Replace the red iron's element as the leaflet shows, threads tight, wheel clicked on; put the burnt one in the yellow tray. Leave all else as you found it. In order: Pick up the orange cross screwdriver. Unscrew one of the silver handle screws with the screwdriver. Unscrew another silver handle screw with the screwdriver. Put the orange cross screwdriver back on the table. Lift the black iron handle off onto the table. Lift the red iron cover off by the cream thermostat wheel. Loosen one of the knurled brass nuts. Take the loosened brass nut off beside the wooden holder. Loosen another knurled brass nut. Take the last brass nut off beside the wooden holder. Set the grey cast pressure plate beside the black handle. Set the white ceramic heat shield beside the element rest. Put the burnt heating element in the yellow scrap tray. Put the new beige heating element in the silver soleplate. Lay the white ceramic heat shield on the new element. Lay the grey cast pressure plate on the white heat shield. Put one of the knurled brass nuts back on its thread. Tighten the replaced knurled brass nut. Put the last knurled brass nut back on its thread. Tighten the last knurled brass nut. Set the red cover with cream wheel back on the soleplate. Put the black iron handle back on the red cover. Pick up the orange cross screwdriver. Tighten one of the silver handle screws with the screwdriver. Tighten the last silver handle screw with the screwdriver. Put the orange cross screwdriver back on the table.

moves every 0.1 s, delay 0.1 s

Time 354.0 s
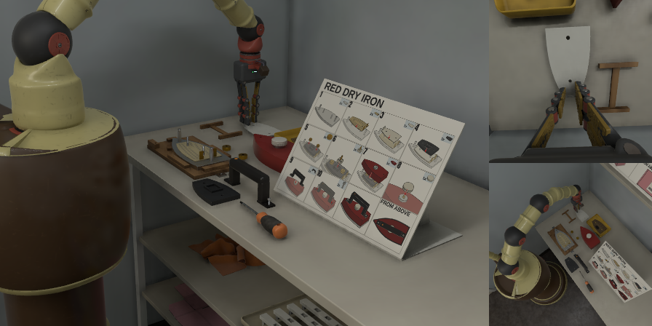C522 R506668768500600500416500446021e452535702

R478469472
R471473463
R466481457
R465487455
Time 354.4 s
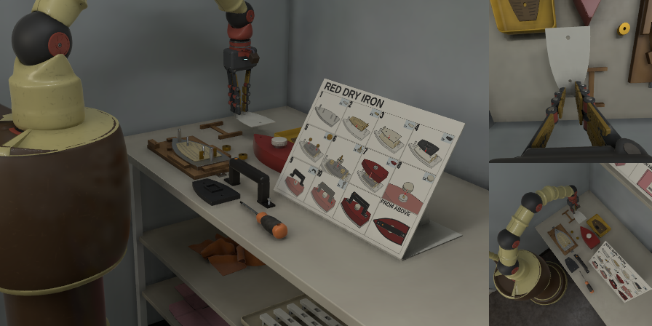C522 R497656757501600501416501446021e445518693

R464491454
R464492453
R464492453
R463492453
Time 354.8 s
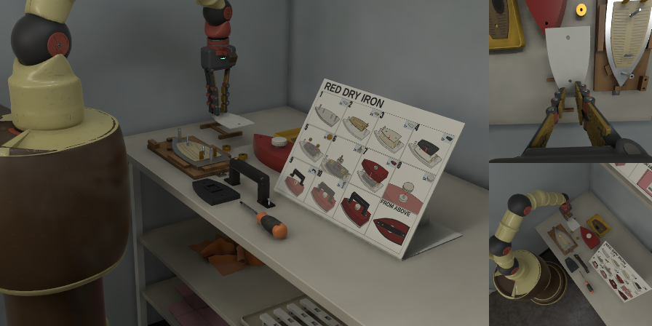C522 R482652737501600501416501446021e435505681

R463494453
R465498455
R471504463
R479509472
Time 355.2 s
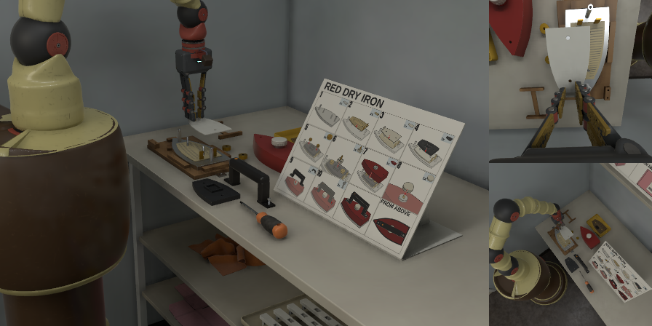C522 R466650718501600501416501446021e426495670

R489509485
R496507494
R499503498
hold
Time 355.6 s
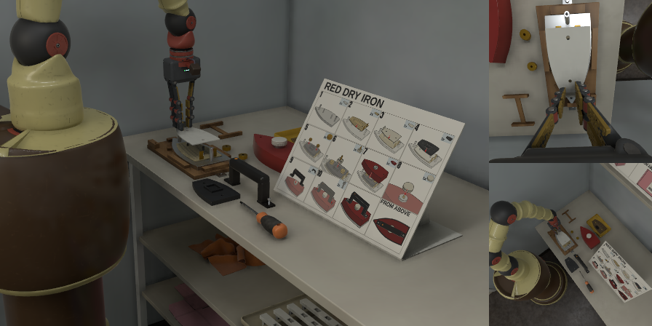C522 R460654710500600500416500446021e425495668

R500498498
hold
hold
hold
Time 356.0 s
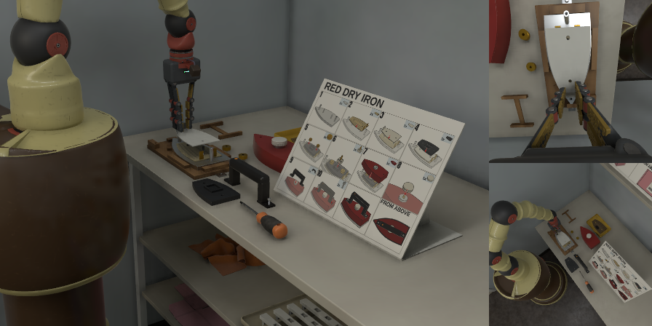C522 R460654710500600500416500446021e425495668

hold
R500499499
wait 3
R500501499
R500503499
R500505498
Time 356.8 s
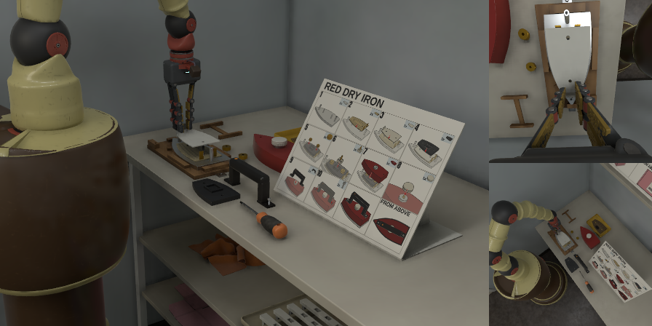C522 R460655710500600500416500446021e425495669

R500506498
R500505498
R500503499
hold
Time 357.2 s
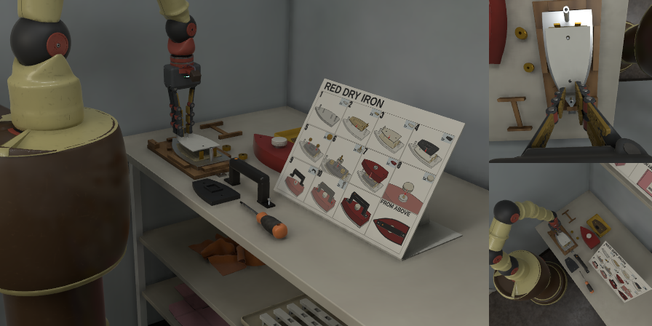C522 R460658710500600500416500446021e426497670

hold
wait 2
R500502498
R500506499
R500509499
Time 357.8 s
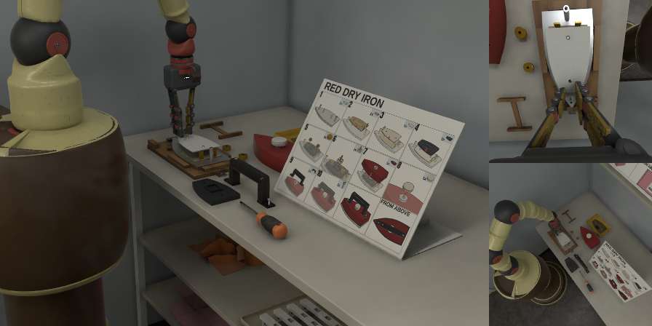C522 R460659710500600500416500446021e427498671

R500510499
R499508498
R500504499
R500500499
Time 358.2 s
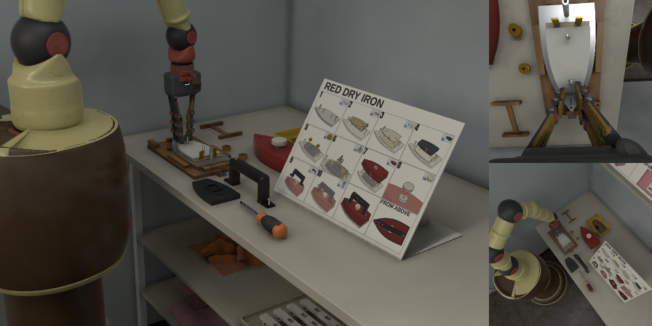C522 R460664710500600500416500446021e429501673

hold
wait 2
R500500499500500500513
hold
hold
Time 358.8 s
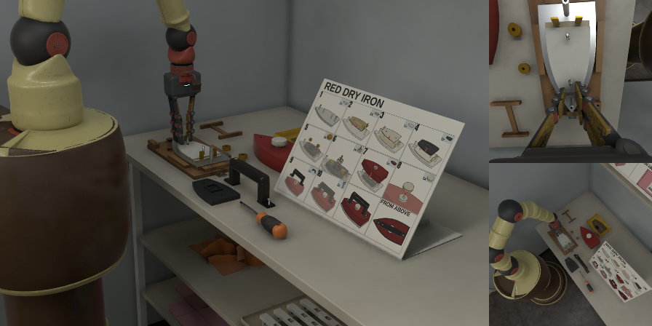C522 R460664710500600500416500446021e429501673

hold
hold
R499499498
hold
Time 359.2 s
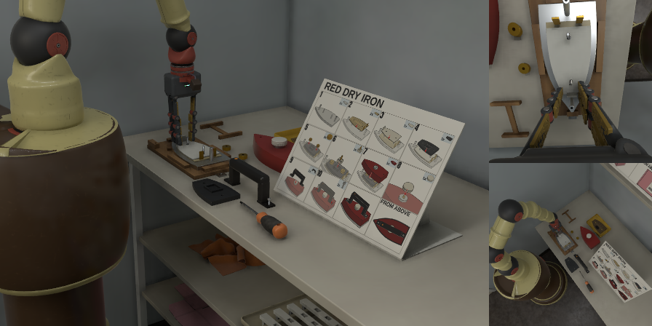C522 R460664710500600500416500446034e429501673

hold
hold
R500492499
R500483498501500500511
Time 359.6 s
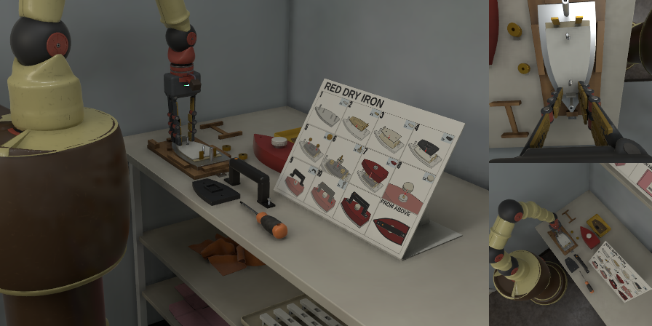C522 R460664710500600499416500446034e429501673

R502472493
R504468484
R510474468
R516486452
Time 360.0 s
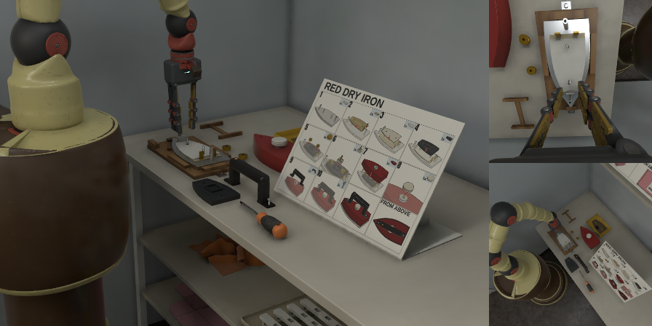C522 R461652706500600501416501446036e425494666

R520495442499500500500
R522499438
R521500437
R520500437
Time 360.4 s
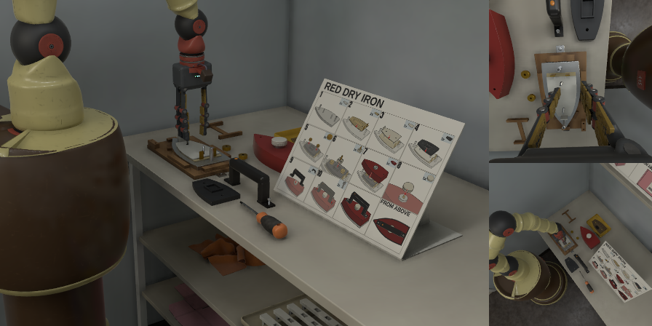C522 R471651678499600501416500446045e427490650

R520503437
R521507437498499499500
R520511439
R518513445
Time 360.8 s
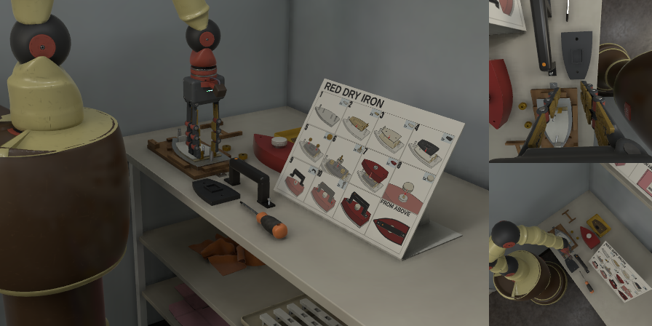C522 R478653654500600502416501445045e431490641

R513510459
R508506474
R503502488
hold
